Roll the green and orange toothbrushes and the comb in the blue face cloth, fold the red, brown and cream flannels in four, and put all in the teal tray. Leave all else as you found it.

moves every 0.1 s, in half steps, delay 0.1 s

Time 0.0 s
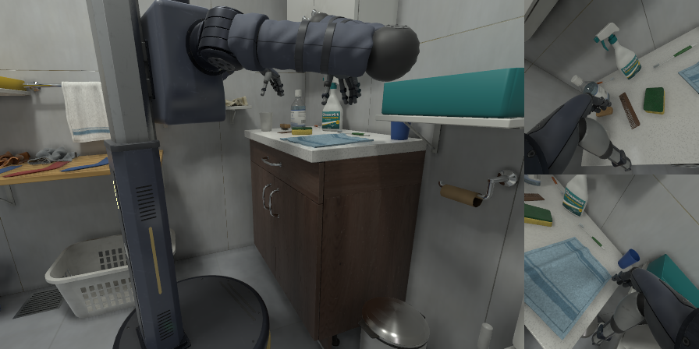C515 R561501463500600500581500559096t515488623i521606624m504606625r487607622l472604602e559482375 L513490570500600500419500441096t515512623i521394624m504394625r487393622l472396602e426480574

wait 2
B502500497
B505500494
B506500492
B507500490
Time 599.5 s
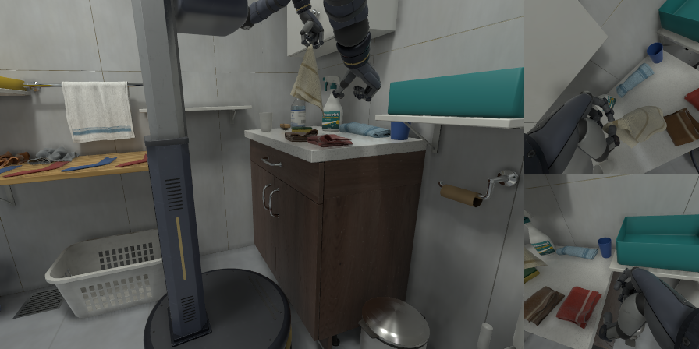C515 R562501442481575564597506523029t516516607i516577608m507543574r490541566l478539560e510445337 L550450533473596511408477469000t519462607i522446607m506455563r490457556l478458551e487404581

R489492546510512497500 L503498502520506510500
R487492545510512500500 L502498501520506510500
R489494546510512500500 L502500501520506510500
R488494548510512497500e460558545 L502498501519506508500e527482483
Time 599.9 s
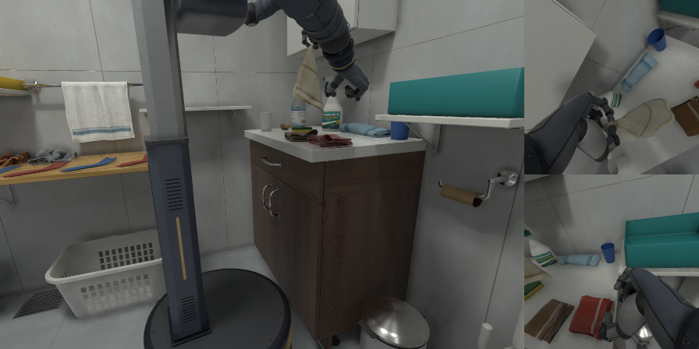C515 R559499452488570571599503514029t516516607i516577608m507543574r490541566l478539560e500459346 L550449534467590527408475470000t518462607i522446607m506455563r490457556l478458551e493402577

R488494548510510497500e459552550 L502498501519506508500e526470481
R486494547511510498500e454548553 L502500501519506508500e524462480
R487494545510512500500 L502500501520506510500e522458479
R487494545510512500500 L502500501519506511500e526462474
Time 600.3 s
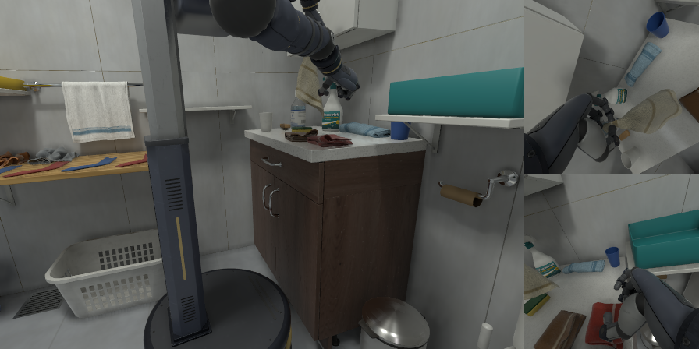C515 R557498462494565576600501507029t516516607i516577608m507543574r490541566l478539560e490471357 L550449535463584539408473470000t518462607i522446607m506455563r490457556l478458551e498394573

R489492546511512498500 L502498501517504510500e523460475
R488494548511512498500 L502498501519504508500e523458472
R486496547510512500500 L500500503519506508500e522460469
R487494545508512499500 L500500503519506508500e521462468
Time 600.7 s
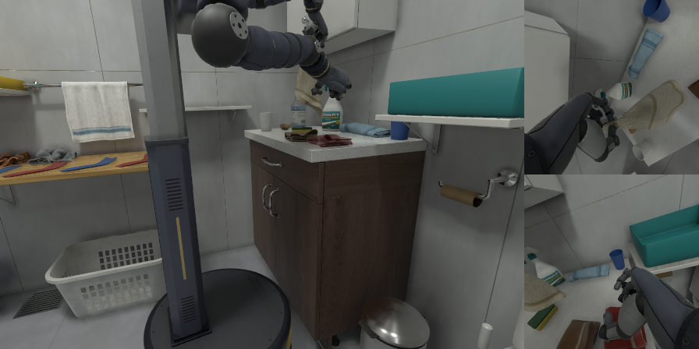C515 R555496474502558582600501497029t516516607i516577608m507543574r490541566l478539560e480477372 L550448536458573554410470469000t518462607i522446607m506455563r490457556l478458551e504385567

R488494541508510499500 L502500501517506507500e519470470
R490496535508508499500e470508545 L502500501515504506500e516478474
R494498525506506499500e486504527 L502500501511504505500e512480479
R497498515503504500500e496502512
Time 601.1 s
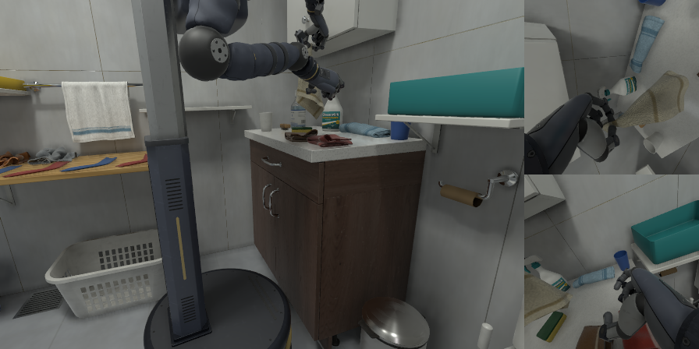C515 R553495481508554584600500491029t516516607i516577608m507543574r490541566l478539560e473479382 L550448537456565562410470469000t518462607i522446607m506455563r490457556l478458551e507380561

R500498507e499502504 L501500498502500501500
R499500502
hold
hold
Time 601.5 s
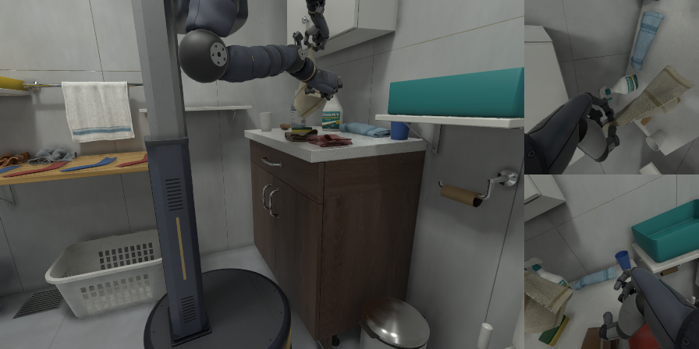C515 R553495482509553584599500489029t516516607i516577608m507543574r490541566l478539560e473479383 L551448537456564563410469469000t518462607i522446607m506455563r490457556l478458551e508379561

hold
hold
hold
hold
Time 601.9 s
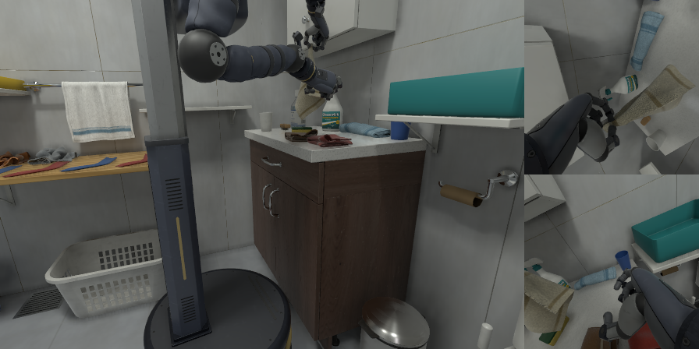C515 R552495482509553584599500490029t516516607i516577608m507543574r490541566l478539560e473479383 L551448537456564563410469469000t518462607i522446607m506455563r490457556l478458551e508379561

hold
hold
hold
hold
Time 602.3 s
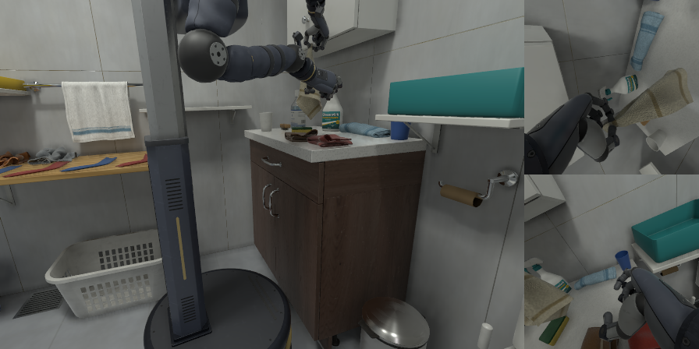C515 R552495482509553584599500490029t516516607i516577608m507543574r490541566l478539560e473479383 L551448537456564563410469469000t518462607i522446607m506455563r490457556l478458551e508379561

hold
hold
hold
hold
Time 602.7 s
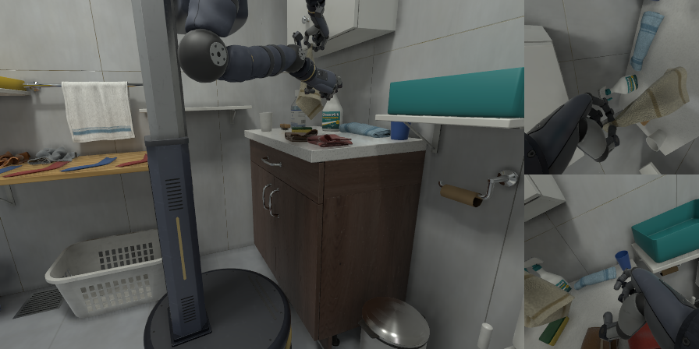C515 R552495482509553584599500490029t516516607i516577608m507543574r490541566l478539560e473479383 L551448537456564563410469469000t518462607i522446607m506455563r490457556l478458551e508379561

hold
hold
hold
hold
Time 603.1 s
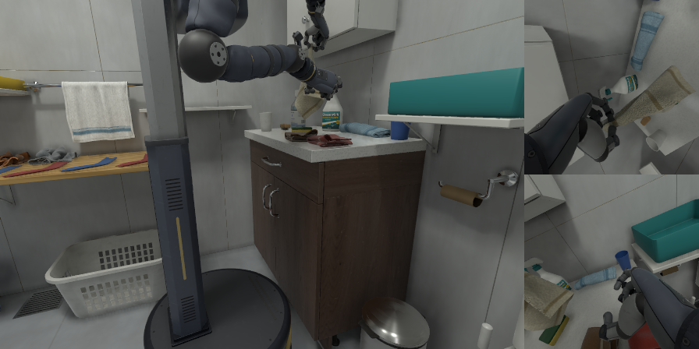C515 R552495482509553584599500490029t516516607i516577608m507543574r490541566l478539560e473479383 L551448537456564563410469469000t518462607i522446607m506455563r490457556l478458551e508379561

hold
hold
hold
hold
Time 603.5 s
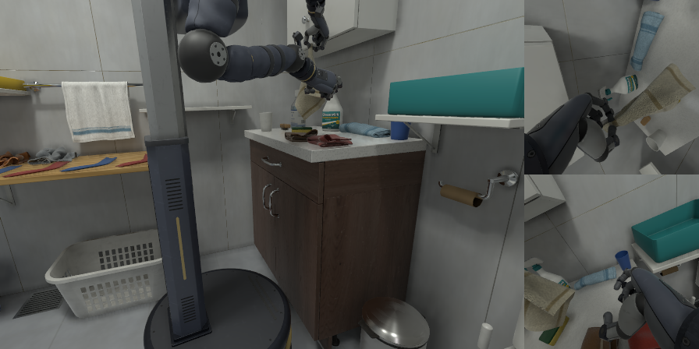C515 R552495482509553584599500490029t516516607i516577608m507543574r490541566l478539560e473479383 L551448537456564563410469469000t518462607i522446607m506455563r490457556l478458551e508379561

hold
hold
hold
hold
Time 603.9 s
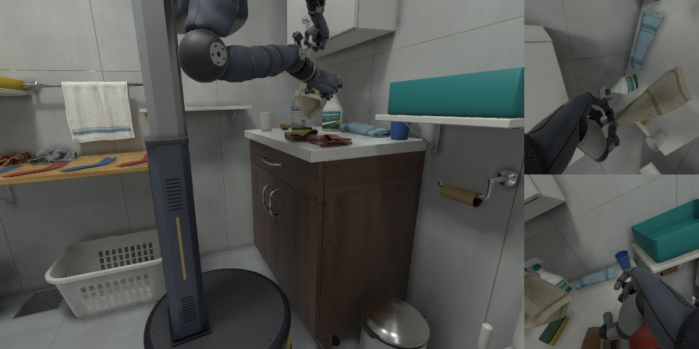C515 R552495482509553584599500490029t516516607i516577608m507543574r490541566l478539560e473479383 L551448537456564563410469469000t518462607i522446607m506455563r490457556l478458551e508379561

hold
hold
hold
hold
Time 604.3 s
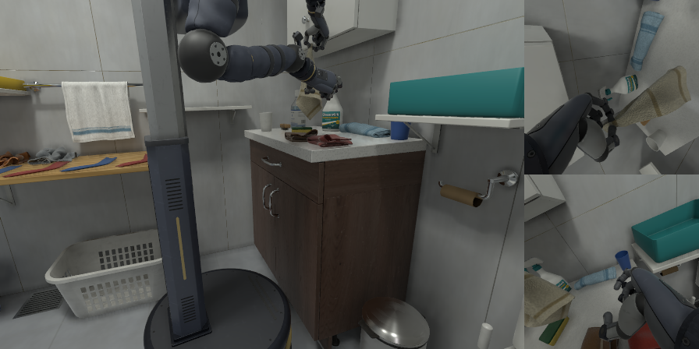C515 R552495482509553584599500490029t516516607i516577608m507543574r490541566l478539560e473479383 L551448537456564563410469469000t518462607i522446607m506455563r490457556l478458551e508379561

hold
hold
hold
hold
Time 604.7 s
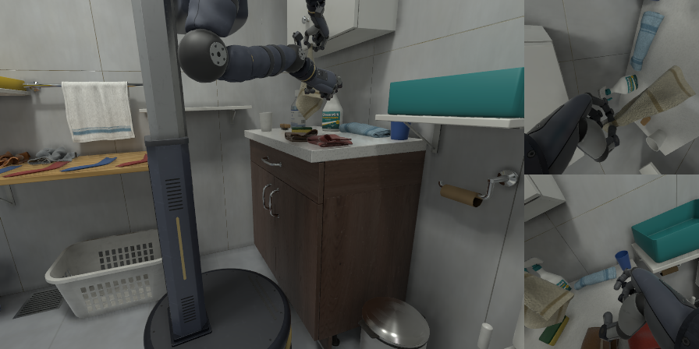C515 R552495482509553584599500490029t516516607i516577608m507543574r490541566l478539560e473479383 L551448537456564563410469469000t518462607i522446607m506455563r490457556l478458551e508379561

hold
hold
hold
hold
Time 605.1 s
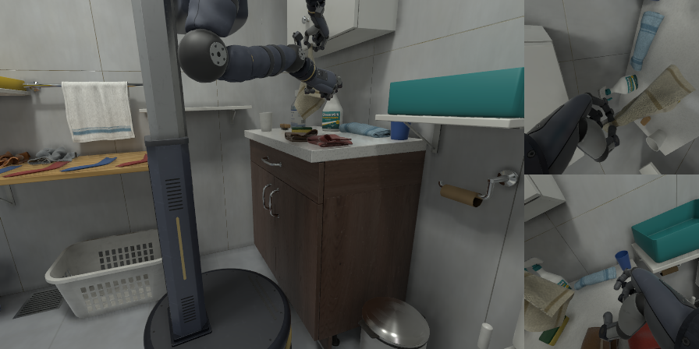C515 R552495482509553584599500490029t516516607i516577608m507543574r490541566l478539560e473479383 L551448537456564563410469469000t518462607i522446607m506455563r490457556l478458551e508379561

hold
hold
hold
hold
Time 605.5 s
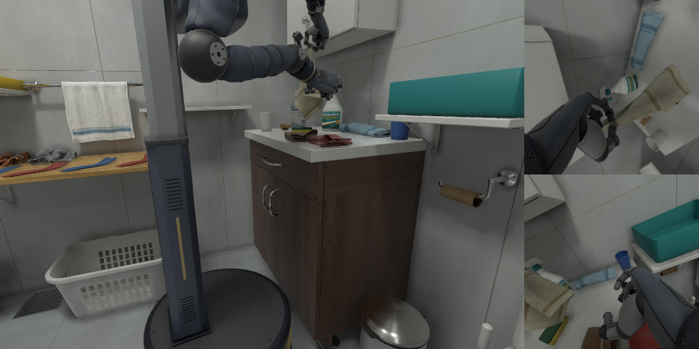C515 R552495482509553584599500490029t516516607i516577608m507543574r490541566l478539560e473479383 L551448537456564563410469469000t518462607i522446607m506455563r490457556l478458551e508379561

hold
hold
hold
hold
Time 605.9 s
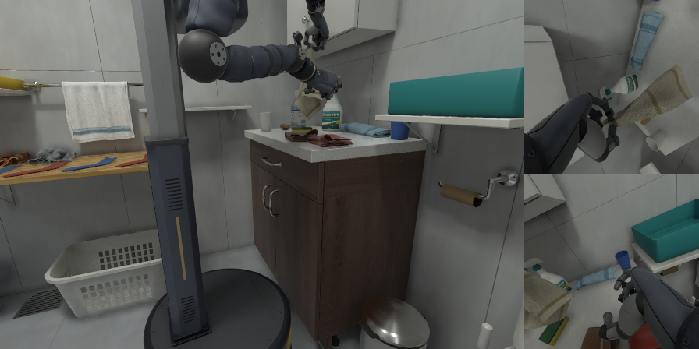C515 R552495482509553584599500490029t516516607i516577608m507543574r490541566l478539560e473479383 L551448537456564563410469469000t518462607i522446607m506455563r490457556l478458551e508379561

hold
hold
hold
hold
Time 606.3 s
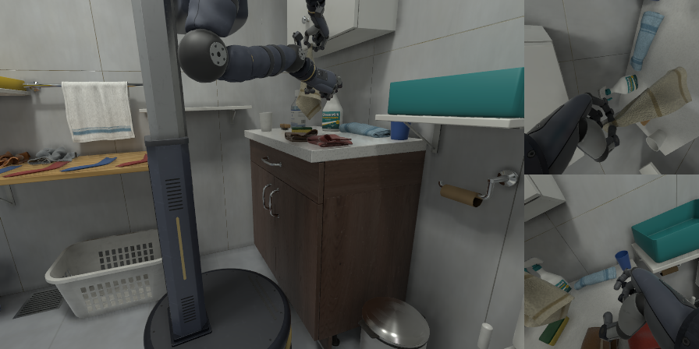C515 R552495482509553584599500490029t516516607i516577608m507543574r490541566l478539560e473479383 L551448537456564563410469469000t518462607i522446607m506455563r490457556l478458551e508379561

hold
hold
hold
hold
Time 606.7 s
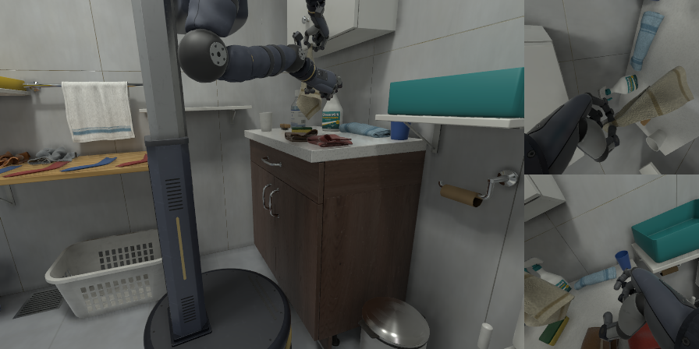C515 R552495482509553584599500490029t516516607i516577608m507543574r490541566l478539560e473479383 L551448537456564563410469469000t518462607i522446607m506455563r490457556l478458551e508379561

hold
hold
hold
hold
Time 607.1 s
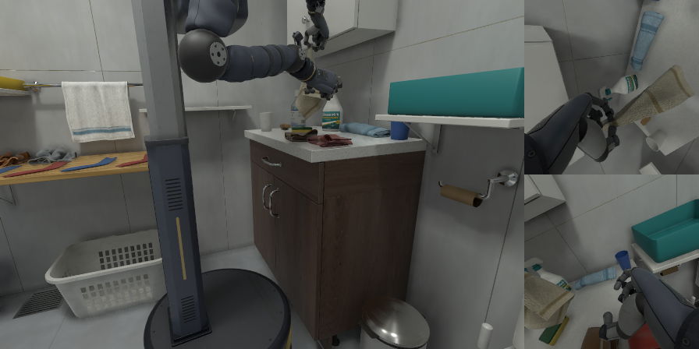C515 R552495482509553584599500490029t516516607i516577608m507543574r490541566l478539560e473479383 L551448537456564563410469469000t518462607i522446607m506455563r490457556l478458551e508379561

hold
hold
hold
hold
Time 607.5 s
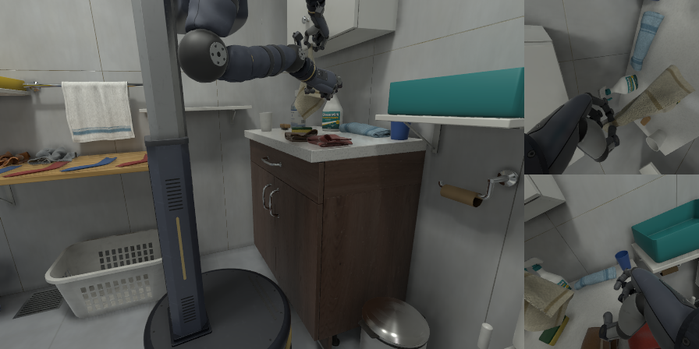C515 R552495482509553584599500490029t516516607i516577608m507543574r490541566l478539560e473479383 L551448537456564563410469469000t518462607i522446607m506455563r490457556l478458551e508379561

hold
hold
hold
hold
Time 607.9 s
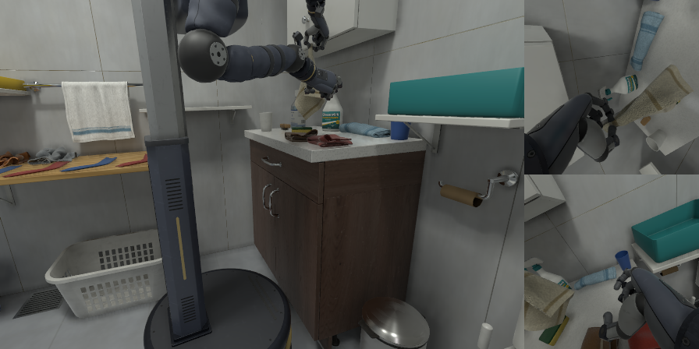C515 R552495482509553584599500490029t516516607i516577608m507543574r490541566l478539560e473479383 L551448537456564563410469469000t518462607i522446607m506455563r490457556l478458551e508379561

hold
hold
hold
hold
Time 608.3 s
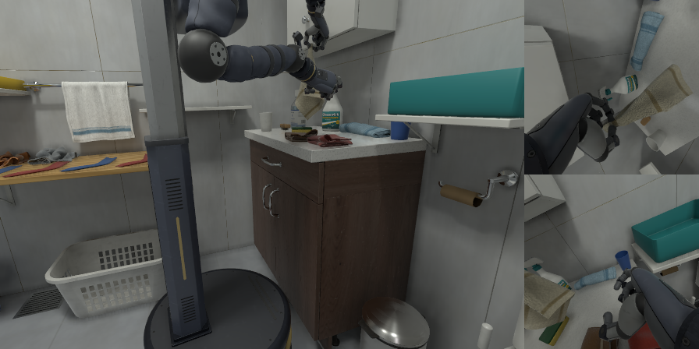C515 R552495482509553584599500490029t516516607i516577608m507543574r490541566l478539560e473479383 L551448537456564563410469469000t518462607i522446607m506455563r490457556l478458551e508379561

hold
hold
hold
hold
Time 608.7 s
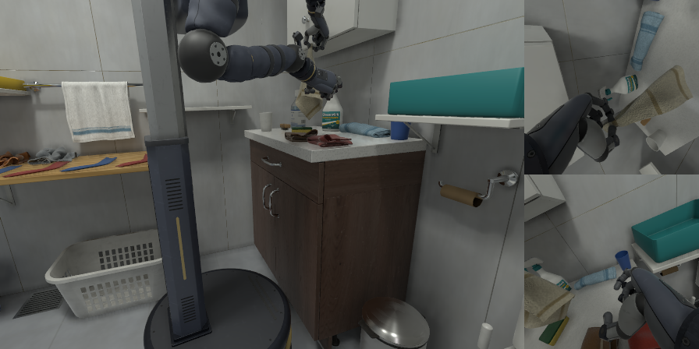C515 R552495482509553584599500490029t516516607i516577608m507543574r490541566l478539560e473479383 L551448537456564563410469469000t518462607i522446607m506455563r490457556l478458551e508379561

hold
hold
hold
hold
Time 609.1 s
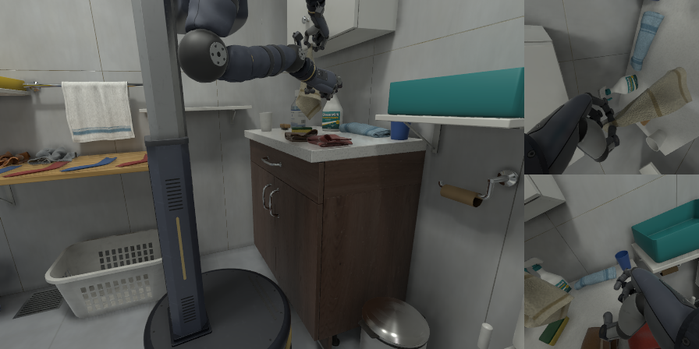C515 R552495482509553584599500490029t516516607i516577608m507543574r490541566l478539560e473479383 L551448537456564563410469469000t518462607i522446607m506455563r490457556l478458551e508379561

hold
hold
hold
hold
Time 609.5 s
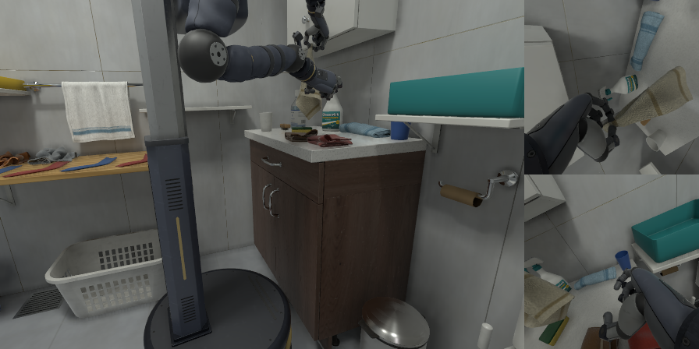C515 R552495482509553584599500490029t516516607i516577608m507543574r490541566l478539560e473479383 L551448537456564563410469469000t518462607i522446607m506455563r490457556l478458551e508379561

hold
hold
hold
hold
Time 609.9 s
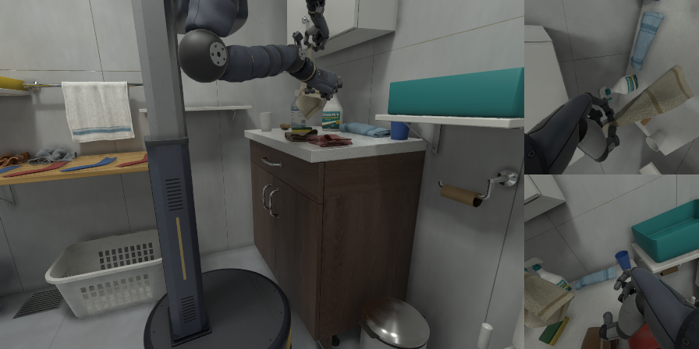C515 R552495482509553584599500490029t516516607i516577608m507543574r490541566l478539560e473479383 L551448537456564563410469469000t518462607i522446607m506455563r490457556l478458551e508379561

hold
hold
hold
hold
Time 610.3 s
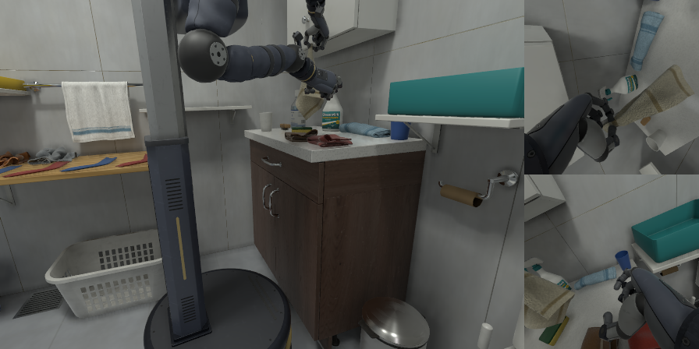C515 R552495482509553584599500490029t516516607i516577608m507543574r490541566l478539560e473479383 L551448537456564563410469469000t518462607i522446607m506455563r490457556l478458551e508379561

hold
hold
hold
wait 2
Re524500480
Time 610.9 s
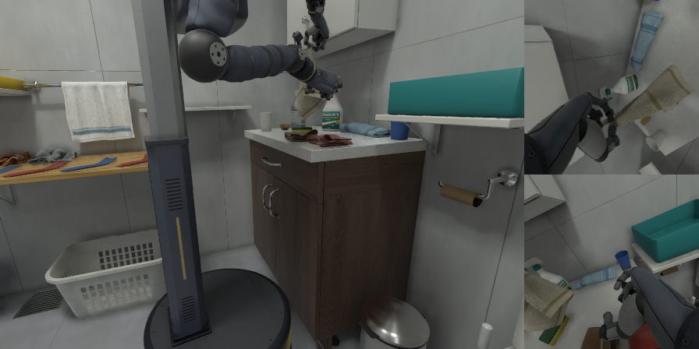C515 R552495482509553584599500489029t516516607i516577608m507543574r490541566l478539560e473479383 L551448537456564563410469469000t518462607i522446607m506455563r490457556l478458551e508379561

Re551500463
Re563498457
Re569494459
Re574490459
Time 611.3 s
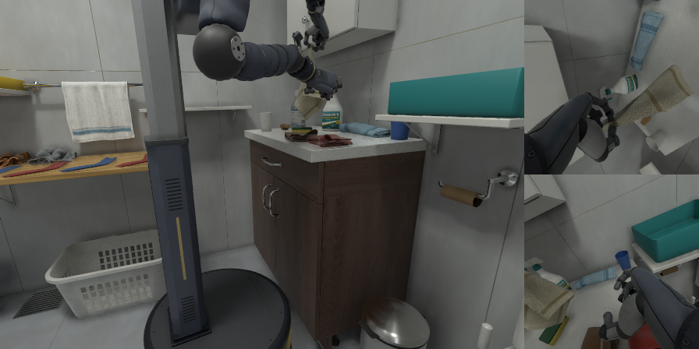C515 R553495482509553584599500489029t516516607i516577608m507543574r490541566l478539560e485479374 L551448537456564563410469469000t518462607i522446607m506455563r490457556l478458551e508379561

Re577488464
R499500502e579484468
Re581482472
Re582478478
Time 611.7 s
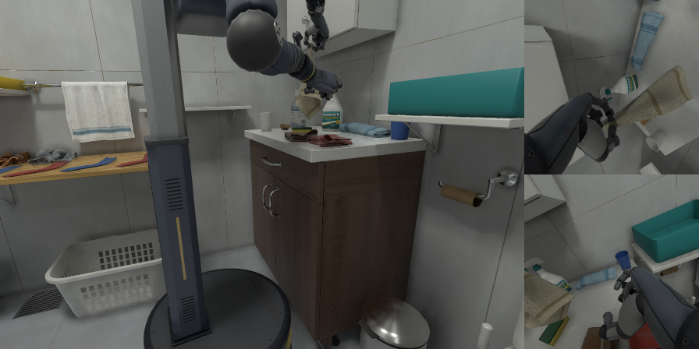C515 R552495482509553584599500489029t516516607i516577608m507543574r490541566l478539560e502476367 L551448537456564563410469469000t518462607i522446607m506455563r490457556l478458551e508379561

Re583476484
Re583472488
Re568474495
hold
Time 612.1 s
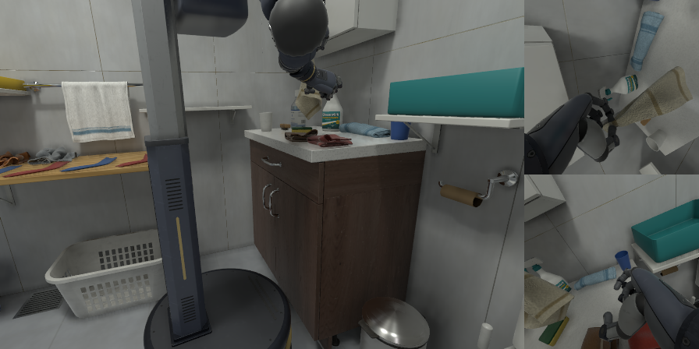C515 R553495482510553585599500489029t516516607i516577608m507543574r490541566l478539560e519470365 L551448537456564563410469469000t518462607i522446607m506455563r490457556l478458551e508379561

R499500502500502500500 L499500502500498500500
R496498502 L498500499500496500500
R495496504500504500500 L498500499499496502500e502492494
R494498505502506501500 L500500500499494502500e501486491
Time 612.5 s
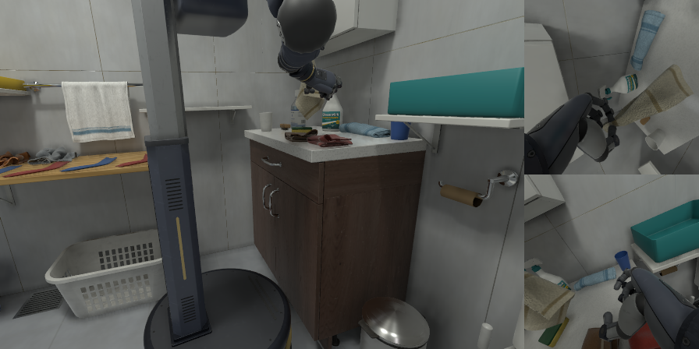C515 R552494483511553584599500487029t516516607i516577608m507543574r490541566l478539560e519471366 L550448537454564562411469467000t518462607i522446607m506455563r490457556l478458551e508379560

R495498506502506501500 L503500500499492502500e504490491
R494496508500508500500 L503500500499492502500e505490489
R493496510501510498500 L502502501497490500500e504492491
R491496509501510498500 L502502501497488500500
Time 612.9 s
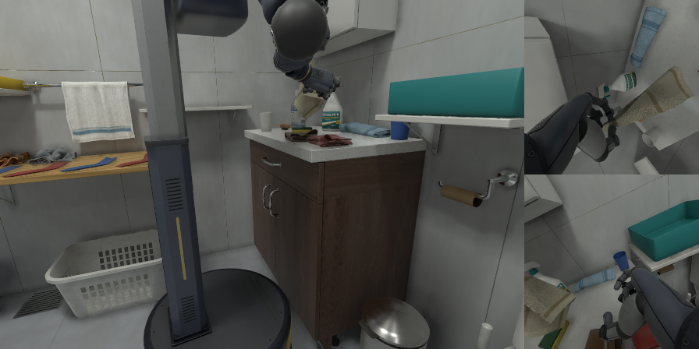C515 R551494484516552584598500481029t516516607i516577608m507543574r490541566l478539560e515474369 L551449537450564558414467461000t518462607i522446607m506455563r490457556l478458551e509377558

R490496510500510500500 L503500500497488500500
R492496511502510501500 L503502500498488503500
R493496510502510501500e487514525 L503502500498488503500
R493496510501512498500e487514525 L503502500499488502500t501490494
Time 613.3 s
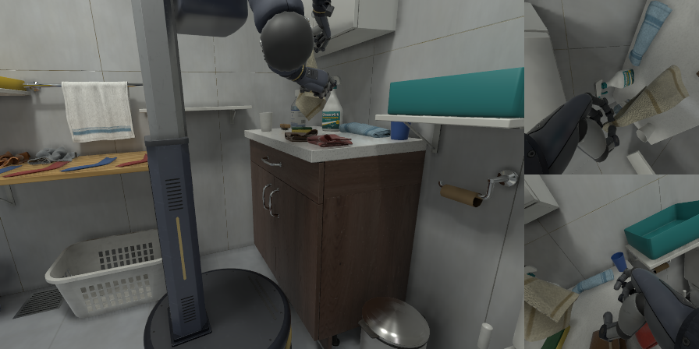C515 R550493487523551583596500473029t516516607i516577608m507543574r490541566l478539560e511477374 L551449536444564552418465454000t518462607i522447607m506455563r490457556l478458551e510378557

R492496511501512498500 L502500501497490500500
R491496513500510500500 L502500501497490500500
R491494513500510500500 L502502501499488502500e505500494
R492496514502510501500 L502502501499490502500
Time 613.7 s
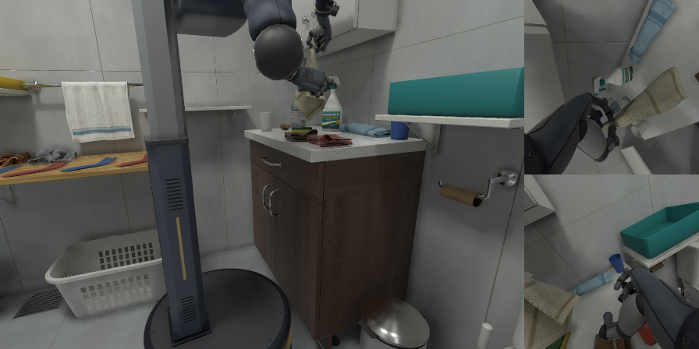C515 R548492489530551581594500465029t516516607i516577608m507543574r490541566l478539560e507480380 L551449536439564546423464448000t518462607i522447607m506455563r490457556l478458551e511379556

R495496514503512500500 L503500500499490502500e504492491
R497496515501512498500 L503500500499490502500e504486488
R496496516500512500500 L503500500497492500500
R496496519500512500500 L500502500497494500500
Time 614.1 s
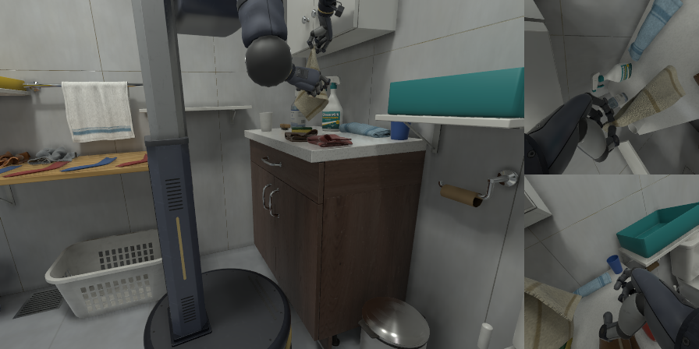C515 R547491493538550578590500456029t516516607i516577608m507543574r490541566l478539560e503483387 L552450536435565540427462443000t518462607i522447607m506455563r490457556l478458551e512377554

R496494522501512498500 L500502500497494500500
R498494523501512498500e498506538 L502502501499492502500e504498495
R499494522503512500500e504506540 L503500500499494502500
R499496522503512500500e495506541 L502500497499494502500
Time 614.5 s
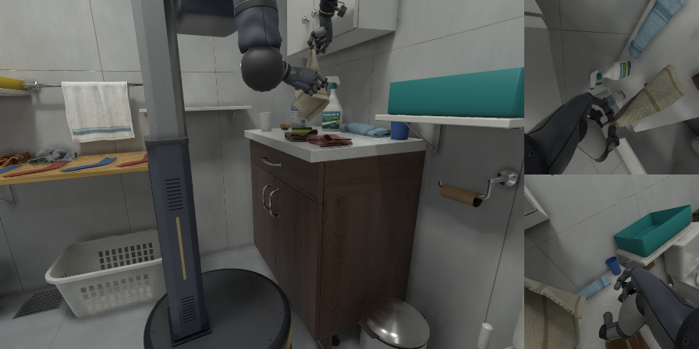C515 R547490498545548575585500448029t516516607i516577608m507543574r490541566l478539560e501484396 L552450536432564536430461440000t518462607i522447607m506455563r490457556l478458551e512377554

R498496523500512500500e490504542 L501500498500494500500
R499494526500512500500 L500500500498496499500
R499494526501512498500 L499500502497496500500
R501496523501510498500 L499500502499496502500
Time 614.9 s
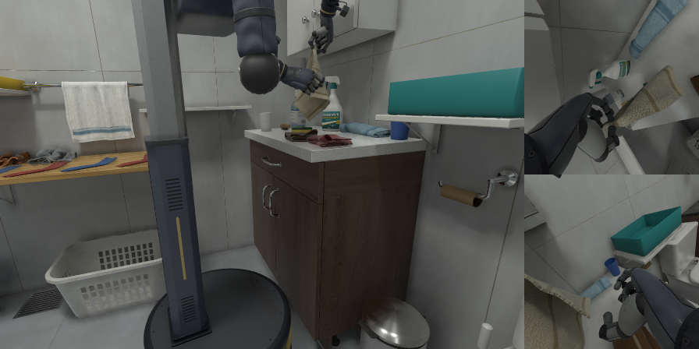C515 R547488502552548571581500441029t516516607i516577608m507543574r490541566l478539560e499485406 L552450536431565533433460438000t518462607i522447607m506455563r490457556l478458551e513378554

R500496520500510500500 L502500501500496500500
R500496517500510500500 L503500500500496500500
R499496514503508500500 L501500498
R499498512e508498520 L498500499500498500500
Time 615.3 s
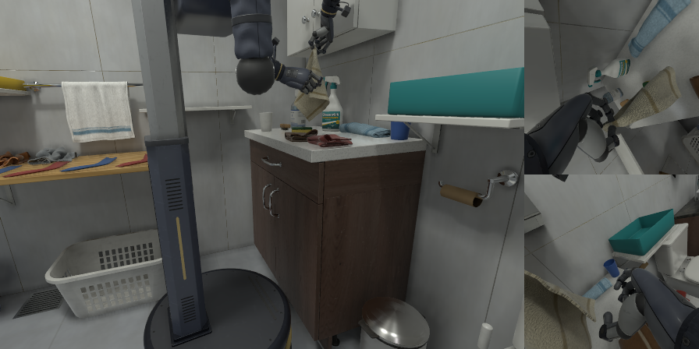C515 R547488506557547568577500436029t516516607i516577608m507543574r490541566l478539560e497485413 L553450536430564531434460436000t518462607i522447607m506455563r490457556l478458551e513378553

R500498510500504500500e518498516 L498500499498498499500
Re519498511
R500500503
hold
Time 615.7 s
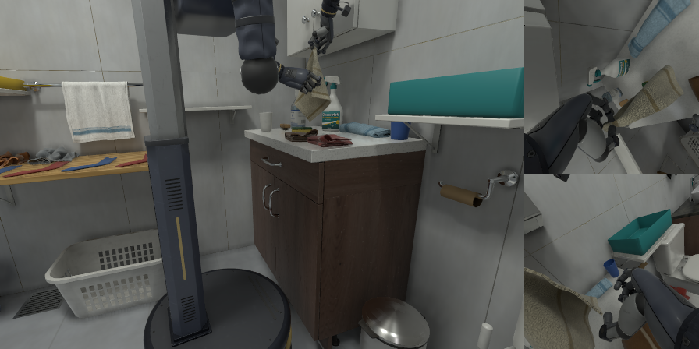C515 R548487508558547567575500434029t516516607i516577608m507543574r490541566l478539560e500484415 L552450536430565530435460436000t518462607i522447607m506455563r490457556l478458551e513378554

hold
hold
hold
hold
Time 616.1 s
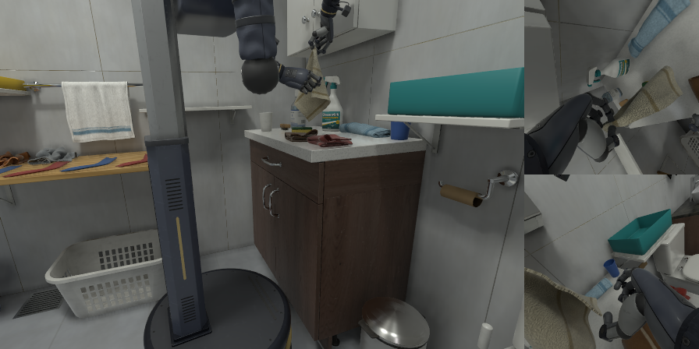C515 R547487508558547567576500434029t516516607i516577608m507543574r490541566l478539560e500484415 L552450536430565530435460436000t518462607i522447607m506455563r490457556l478458551e513378554

hold
hold
R499500502501502498500 L500500500
R500502507e508498506
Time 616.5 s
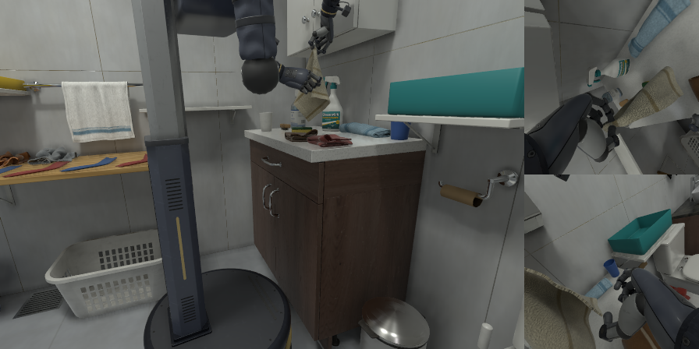C515 R548487508558546567575500434029t516516607i516577608m507543574r490541566l478539560e500484415 L552450536430565530435460436000t518462607i522447607m506455563r490457556l478458551e513378554

R501508513505500496500e516498509
R502510518506500495500e519498508
R503512520507500493500e519496514
R504514522507502493500e520494517
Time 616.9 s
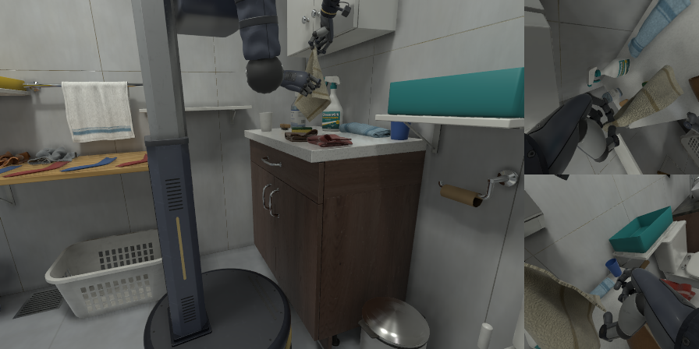C515 R548489512560541568575500434029t516516607i516577608m507543574r490541566l478539560e503484418 L552450536430565530435460436000t518462607i522447607m506455563r490457556l478458551e513378554

R506514522507502493500e520494520
R510512520509502491500e522494518
R514510518507500493500e523492516
R518510516507500493500e524492515
